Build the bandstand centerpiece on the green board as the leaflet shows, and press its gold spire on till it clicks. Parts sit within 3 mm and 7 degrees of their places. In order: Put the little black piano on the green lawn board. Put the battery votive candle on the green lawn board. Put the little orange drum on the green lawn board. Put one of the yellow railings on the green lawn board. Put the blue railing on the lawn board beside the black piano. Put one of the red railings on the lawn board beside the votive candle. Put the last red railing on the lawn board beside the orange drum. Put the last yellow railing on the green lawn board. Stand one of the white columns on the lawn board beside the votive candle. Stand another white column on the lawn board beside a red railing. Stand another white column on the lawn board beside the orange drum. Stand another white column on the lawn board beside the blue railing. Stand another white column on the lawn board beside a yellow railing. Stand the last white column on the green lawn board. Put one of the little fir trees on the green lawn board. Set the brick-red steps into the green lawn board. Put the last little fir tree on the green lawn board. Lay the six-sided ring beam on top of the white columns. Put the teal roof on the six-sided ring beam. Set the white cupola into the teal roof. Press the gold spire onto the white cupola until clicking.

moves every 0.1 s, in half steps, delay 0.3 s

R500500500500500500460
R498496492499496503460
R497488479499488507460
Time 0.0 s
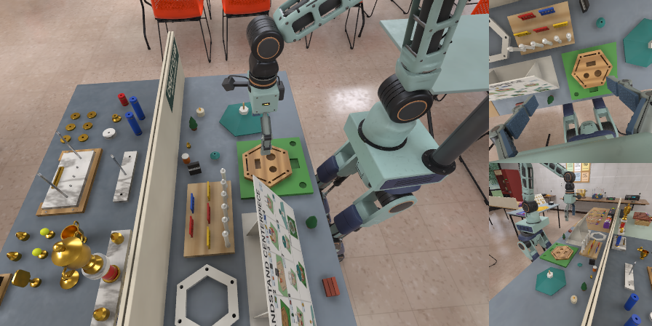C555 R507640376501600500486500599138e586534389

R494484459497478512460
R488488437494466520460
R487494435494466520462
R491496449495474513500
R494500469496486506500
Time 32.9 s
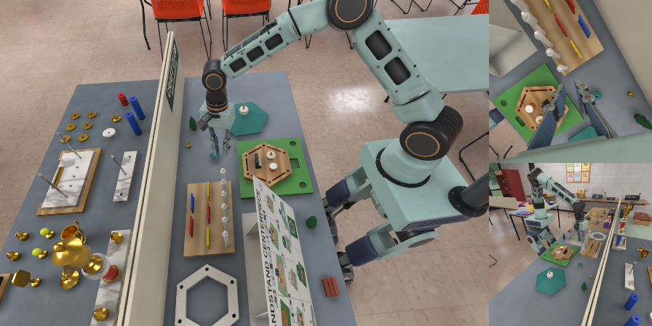C555 R471679389499599486402502521022e554569405

R500562427511476504500e475516467
R518580449510482502500e484516481
R517576472505486502500e486518489
R508554489503492501500
R502526499501496502500
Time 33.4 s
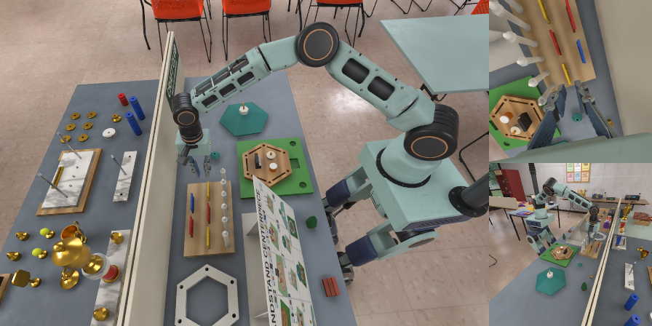C555 R459690373502600497400501497022e537583392

hold
R500500500
hold
R500504500
R502522499
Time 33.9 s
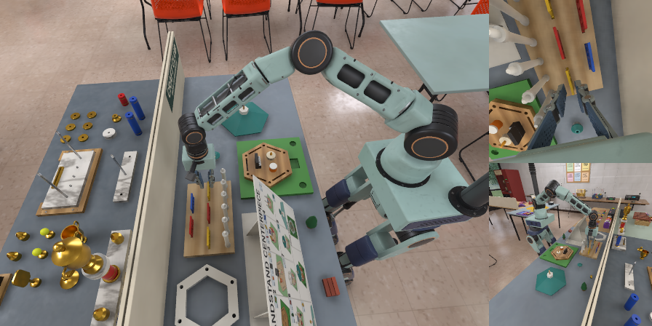C555 R460700370501600499400501491022e534586390

R502542499
R500550500
R500546500
R500528500
hold
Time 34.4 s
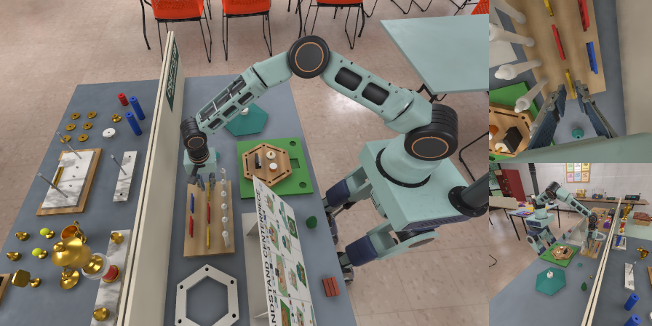C555 R461706370501600499400501491022e533589390

hold
R500500500501500502478
hold
hold
hold
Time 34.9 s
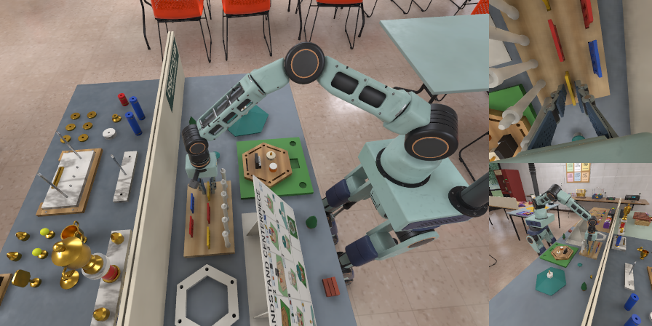C555 R461711370501600499400500491022e531593390

hold
hold
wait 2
R500478500
R501458506499502498500
R509454533499514498500
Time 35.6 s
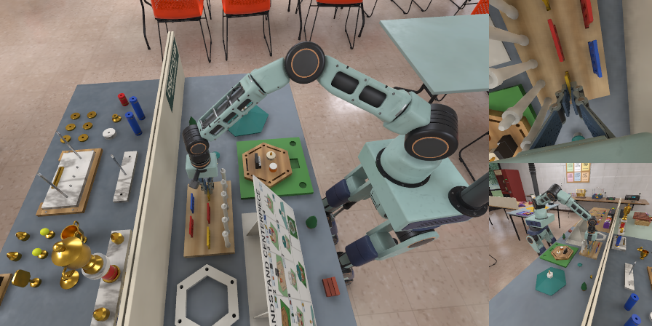C555 R461711370500600500400500491004e532592389

R523464567498526496500
R540476596497540495500
R555484609497552495500
R571490606497560495500e549468556
R586492596495564494500
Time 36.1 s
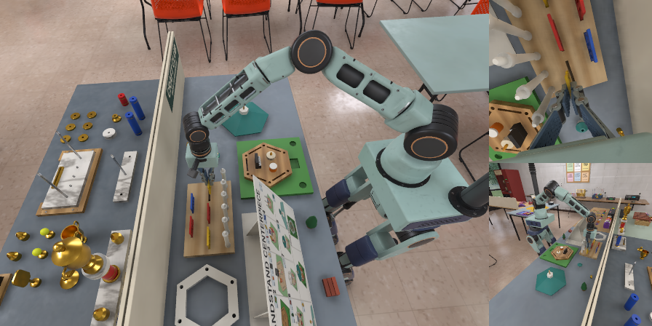C555 R463703378501600499400501502004e536586393

R599494586493564495500
R604494579493562495500
R601498571496554495500
R593504564496546495500
R570512549496532497500
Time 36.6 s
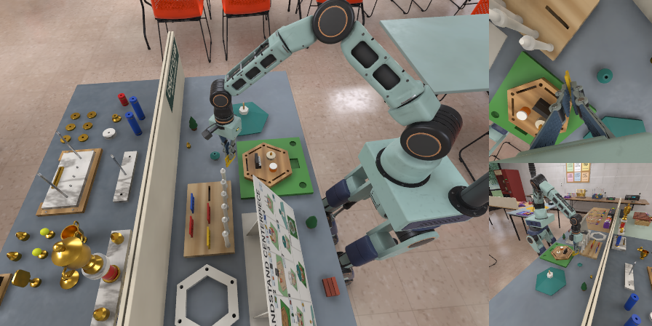C555 R483700404504600493416507554004e551576407

R543516530498518496500
R519512513499508498500
hold
R500500500
hold
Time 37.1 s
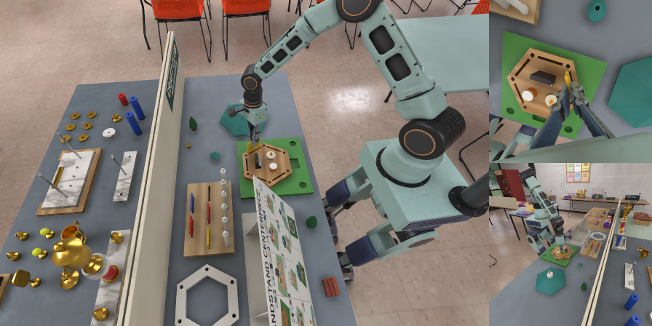C555 R505701419503599488442511581004e564569414

R500502500
R500506500
R498508501
R498508501
R500506500
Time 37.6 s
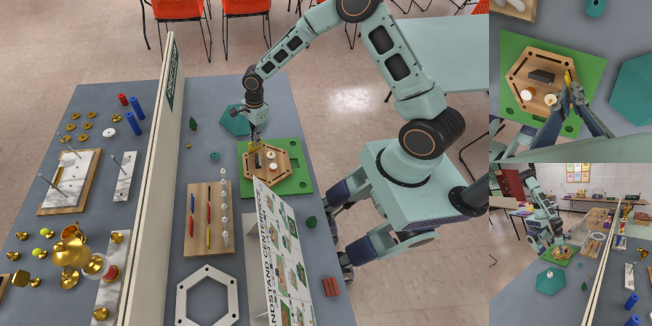C555 R505702420503599488443511581004e564569415

R499504503
R498502505
R502502504506500504500
R504502498512500506500
R504504494515500504500
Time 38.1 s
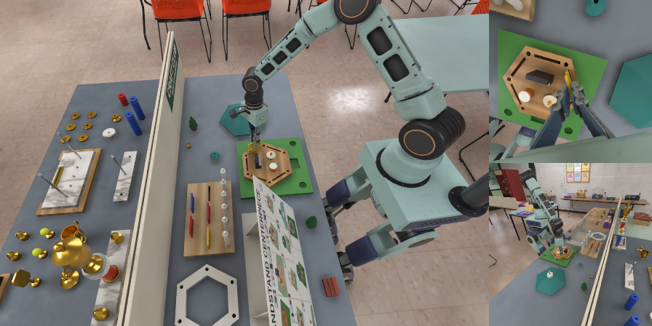C555 R505704420503599488443511581004e563570415

R501504493513500500500
R499504494508500498500
hold
hold
hold
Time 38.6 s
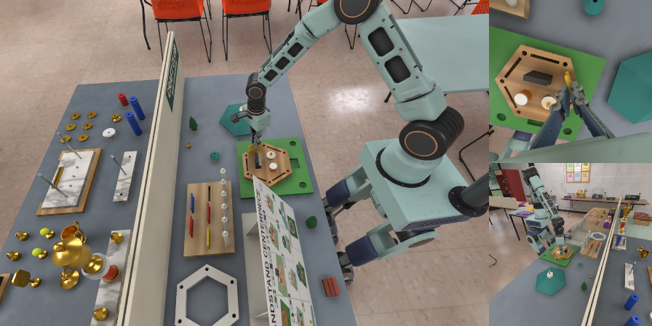C555 R506705419500600498443502582004e561567409

R500508500
R500516500
R500516500
R500510500500500500510
R500504500501500502509
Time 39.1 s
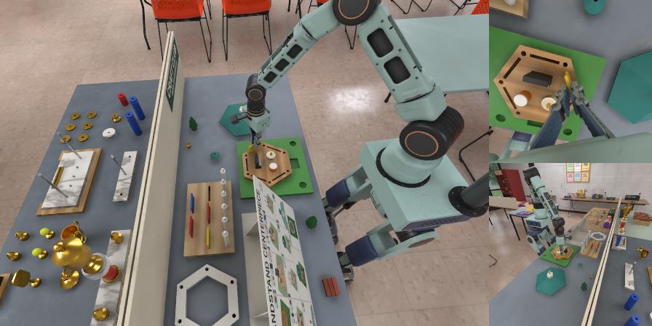C555 R506706419501600499443501582004e560567409

R500502500
hold
R500498500
R500490500
R500480500
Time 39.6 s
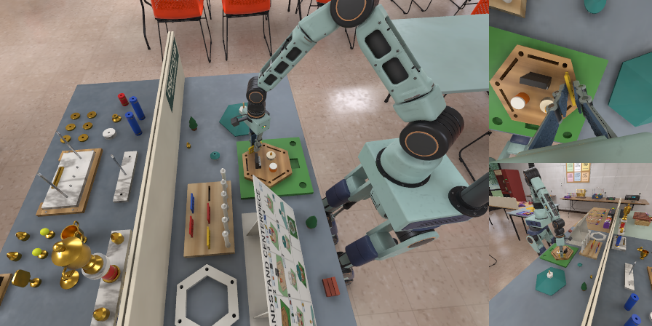C555 R506708419500600499443500582015e559568409

R500468500
R494460496499498498507
R466466481499490498500
R434478465500480500500
R410488452502472499500
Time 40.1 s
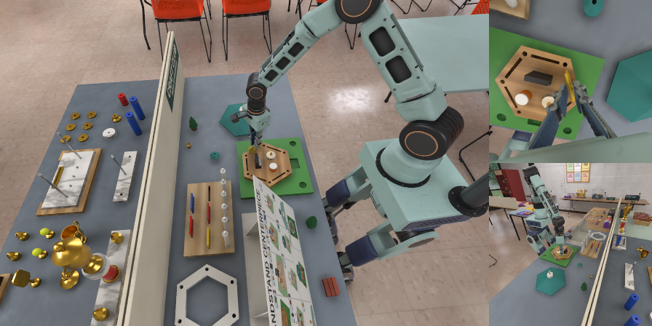C555 R505702419500600499443500582015e561565408

R398494445502466499500e447544486
R393500443500460500500e443554487
R395502444500456500500e440558482
R395502439501454502500
R399504433501454502500
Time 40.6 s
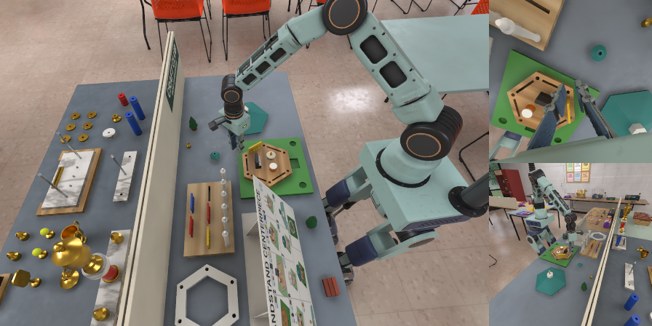C555 R484698407501600500425501566022e553570404

R408504424499454503500
R415504416499456503500
R428504406501458502500
R444506396501460502500
R464506397501464502500
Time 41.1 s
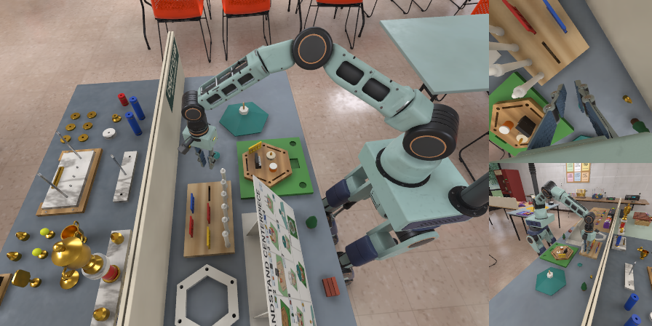C555 R457699389501600499404502528022e537587396

R480504403501472502500
R492502424499480503500
R498502450499488503500
R500500478
hold
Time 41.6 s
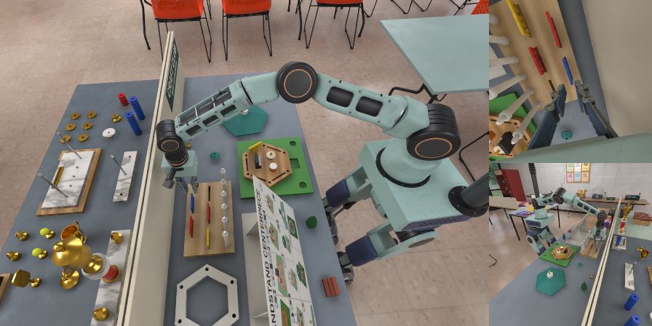C555 R447700365501600500400502497022e526598379

hold
hold
R500500500
hold
R500512500
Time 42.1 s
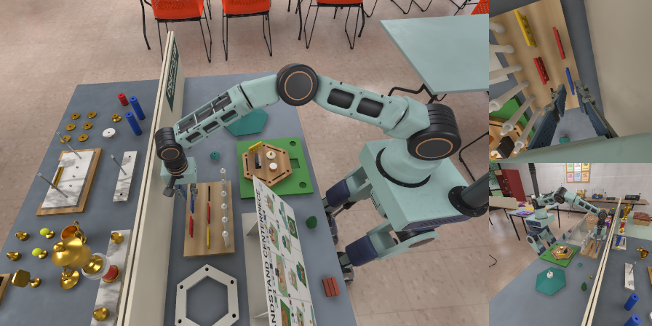C555 R446700358500600500400500492022e526598377

R500532500
R500546500
R500550500
R500540500
R500520500
hold
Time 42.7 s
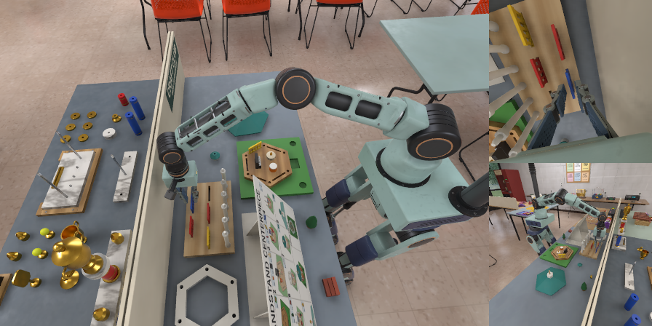C555 R446706358500600500400500492022e525601376

hold
R500498500500500500478
hold
hold
hold
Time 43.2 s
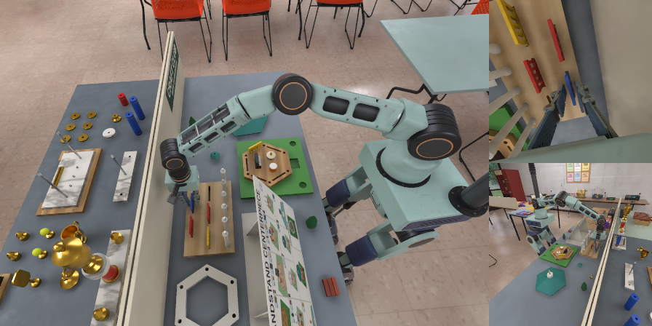C555 R447711358500600500400500492022e524604376

hold
hold
hold
hold
R500480500
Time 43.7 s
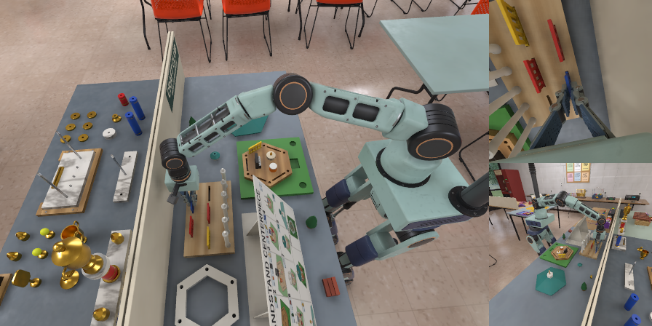C555 R447711358500600500400500492004e524604376

R498460505
R500454531
R499466563501500497500e508494531
R502480592502500495500e509508542
R512494608502500495500
R539500603502500495500
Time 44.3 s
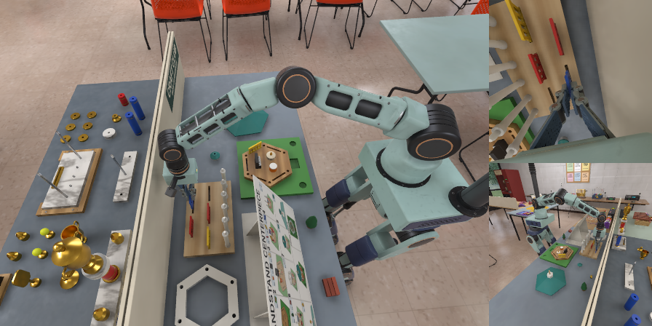C555 R446704363500600500400500492004e526600377

R569500589504500494500
R594498570
R606498555504500494500
R612498544
R615500536503500492500e556438538
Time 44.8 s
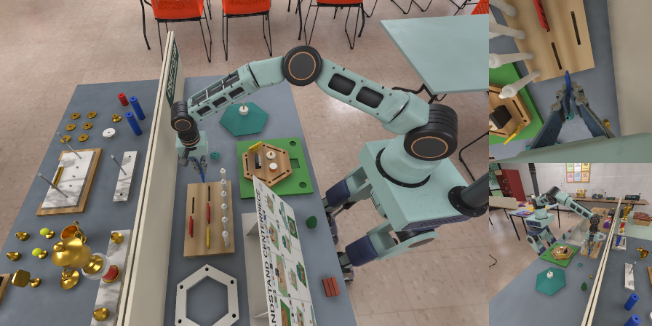C555 R454702386505600502400505492004e531596392

R610500529
R599500521501500493500
R577500516
R547500511
R522502505
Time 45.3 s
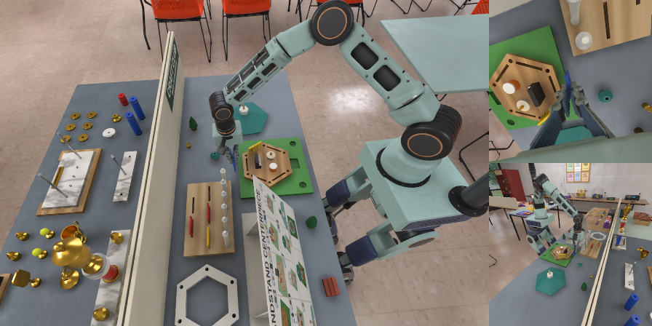C555 R487702399508600504401509492004e547577403

hold
R500500500
hold
hold
R498504501
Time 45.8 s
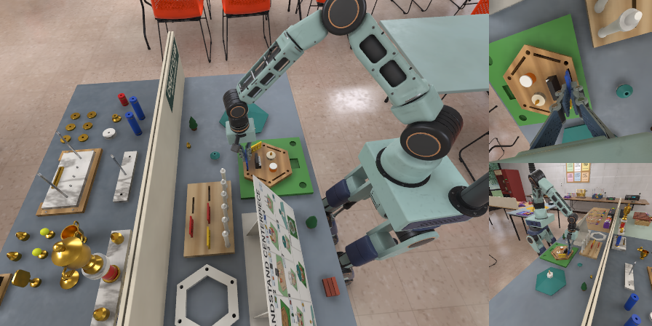C555 R496702401510599504401511492004e552571405

R498510501
R500510500
R499508498
R497504499
R495502498
R499502498500498504500
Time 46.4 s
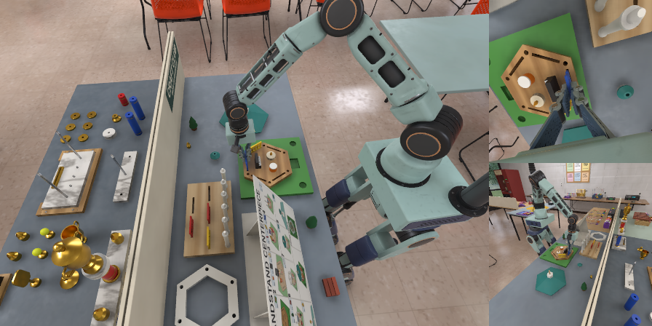C555 R496703401510599504401511492004e552572405

R503502496499498512500
R506502499494500514500
R506504504490500511500
R504504505
R503502501499500503500
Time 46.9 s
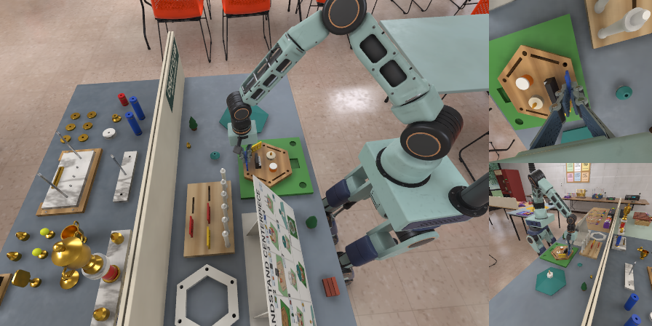C555 R496704400505600504401505491004e553571405

R500500500
hold
hold
hold
R500508500
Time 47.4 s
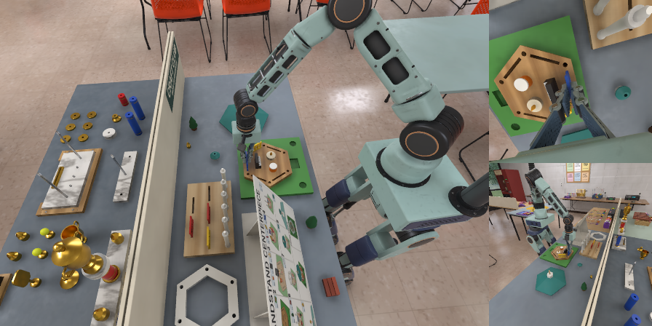C555 R497705401501600500400501491004e556570408

R500516500
R500516500
R500510500500500500510
R500504500500500500509
hold
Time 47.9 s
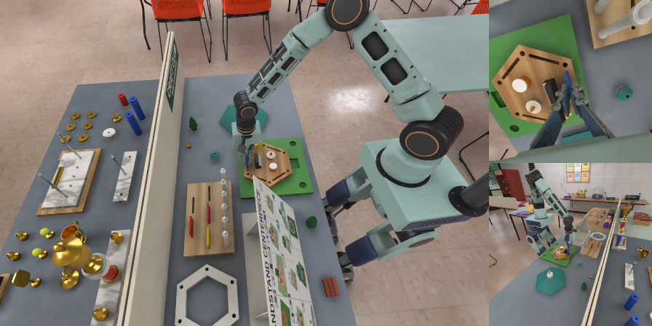C555 R497707401501600500400501491004e555571408

hold
R500498500
R500490500
R500480500
R500468500
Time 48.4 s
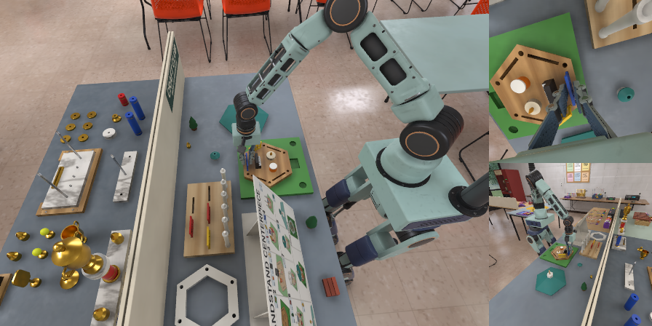C555 R497708401501600500400501491015e555572408

R500454500500500500507
R497432493502500499500
R487412482504500500500
R473406458509500500500
R458412436512500501500e498466445
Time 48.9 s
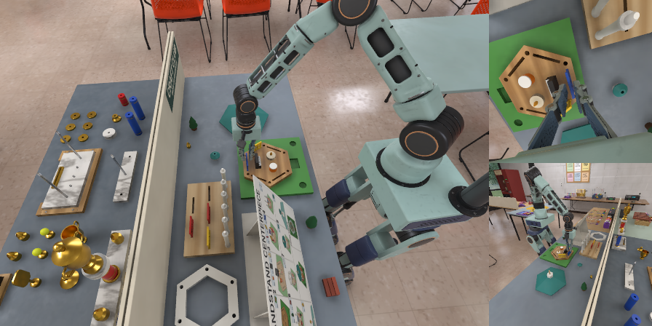C555 R497699401501600500400501492020e558568408

R447428417512500501500
R440446407512500501500
R434466401513500500500
R432480395513500500500
R434498394513500500500
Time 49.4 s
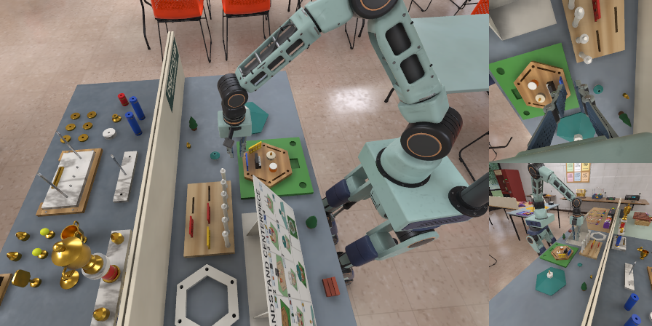C555 R487676385500600509400500491022e560557395

R436516400514500502500
R441548411512500503500
R452576423511500504500
R467596449510500502500
R479600470508500503500
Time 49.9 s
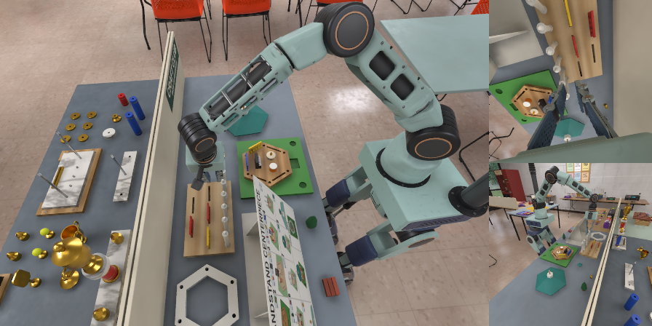C555 R470674360500598521400502492022e543565375

R490582489506498504500e471552481
R498556496
R500528500501500502500
hold
hold
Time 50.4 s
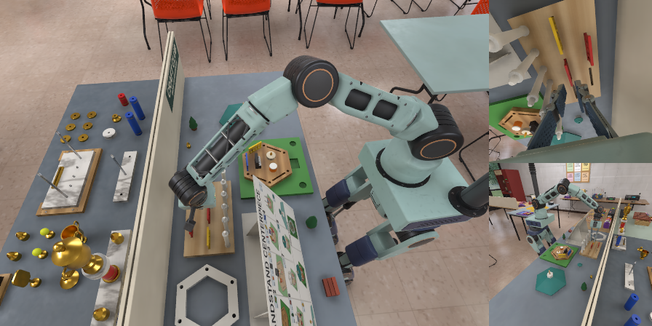C555 R462698347499595531400502492022e529584361

hold
hold
hold
R500520500
R501538502
R501548502
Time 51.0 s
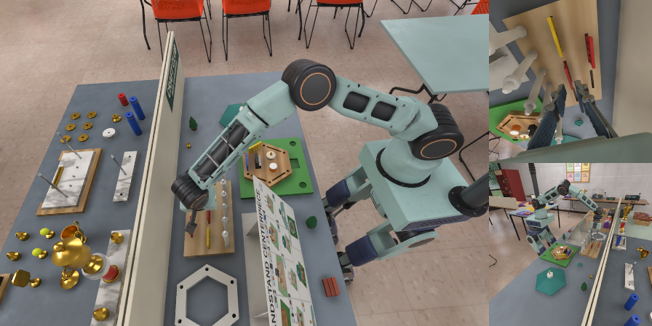C555 R462700347498595531400501492022e529586361

R500544500
R500528500
hold
hold
R502500499500500500478
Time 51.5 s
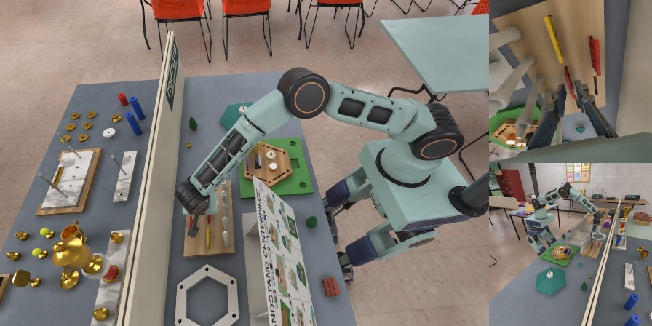C555 R463709348499595531400501492022e526591360

R500500500
hold
hold
hold
hold
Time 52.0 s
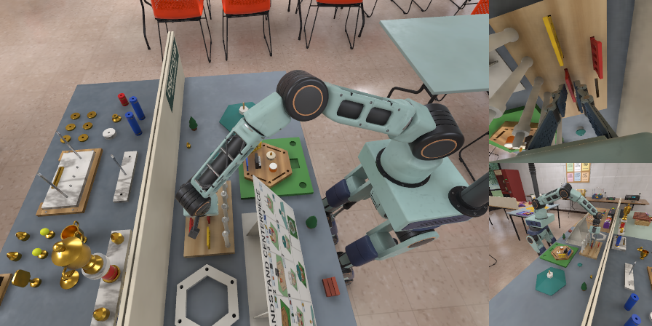C555 R463711348498595531400501492014e526592360

hold
hold
R500478500
R500454500500502500500
R501430502498512501500
R502414508498522501500
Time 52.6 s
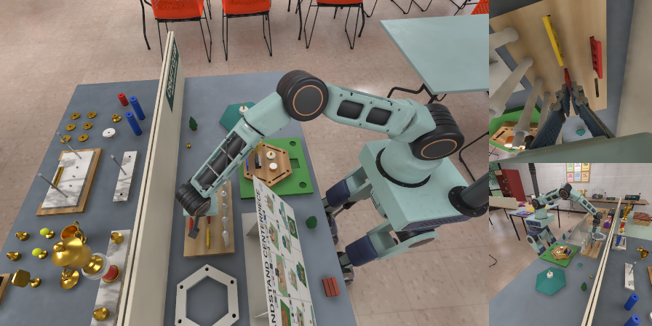C555 R462711348498595531400501492004e526592360

R500398522500534500500
R498390541501546502500
R497410572501552502500e516476532
R499438600499556503500
R514470617499560503500
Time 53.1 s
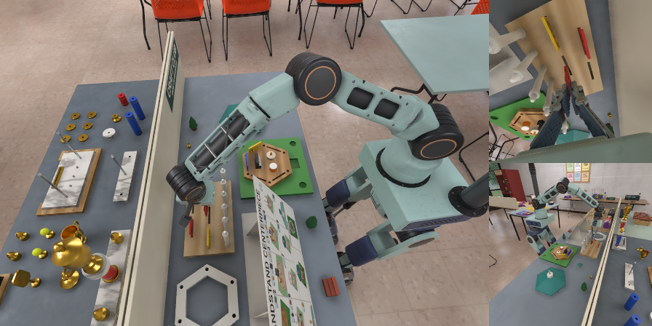C555 R462691350502595530400500507004e531581361

R534490617501562502500
R558502607501562502500
R575502597503564501500
R588500586504564503500
R594500577503564501500
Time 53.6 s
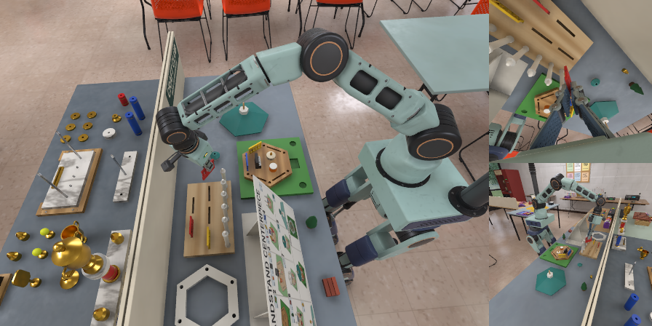C555 R466676376515596526418497558004e535576373

R601500571501564502500
R606502569503564501500e557456539
R607508566503562501500
R606518564502560499500
R601536562502556499500
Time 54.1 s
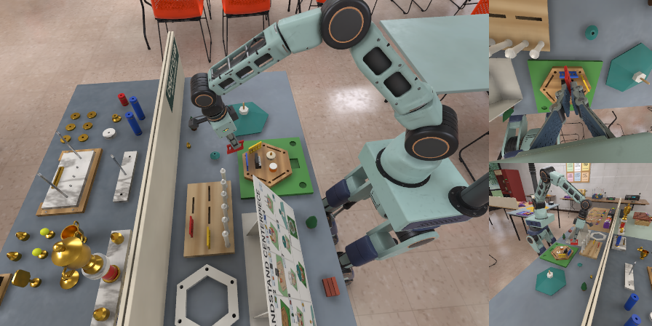C555 R489676399525596515466494594004e548564385

R592556558503552501500
R572576543504546498500
R550588529504538498500
R526576517502526499500
R510552506501516502500
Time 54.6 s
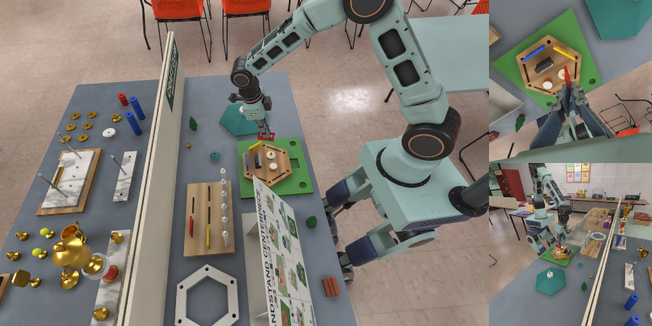C555 R518684416529596502521492597004e559557394

R503526501501508502500
R499508498
hold
hold
hold
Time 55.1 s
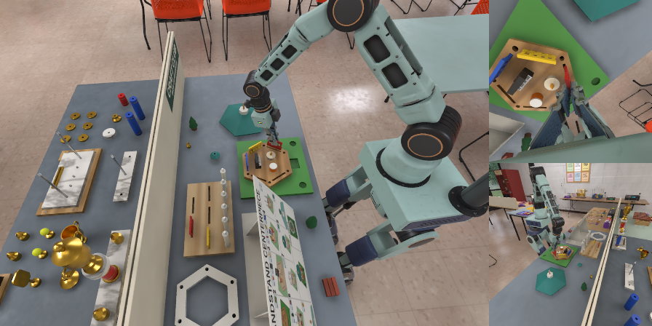C555 R525701420529596496543490590004e555565400

hold
R500506500
R498510501
R498510501
R500506500
R501504497
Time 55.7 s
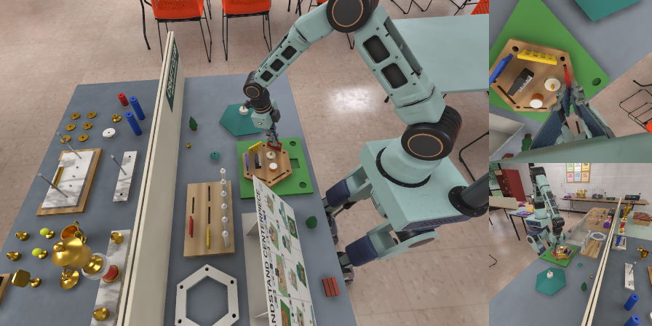C555 R525701419529596497543490590004e555565400

R499502494
R501502497495500503500
R504502505489500505500
R503504507485500501500
R500506509486500498500
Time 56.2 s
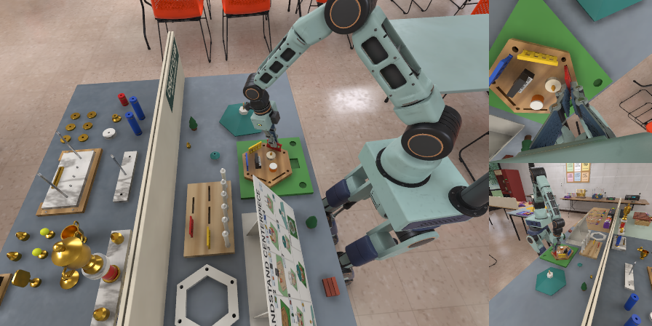C555 R525703419529596497543490590004e554566400

R499504507490500498500
hold
hold
R500500500502500499500
hold
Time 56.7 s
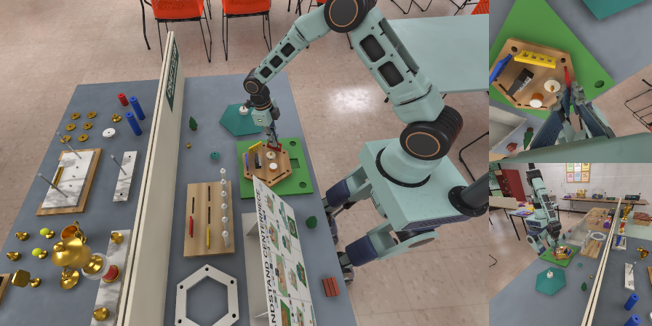C555 R525704421529595486543501590004e556569407

R500502500
R500508500
R500516500
R500514500
R500510500500500500510
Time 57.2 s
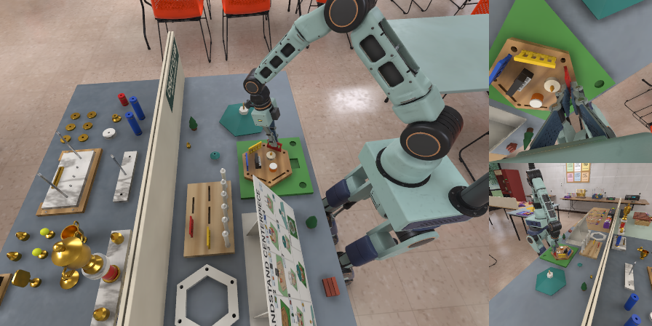C555 R525704421529595486543500590004e556569407

R500506500500500500509
hold
hold
R500498500
R500490500
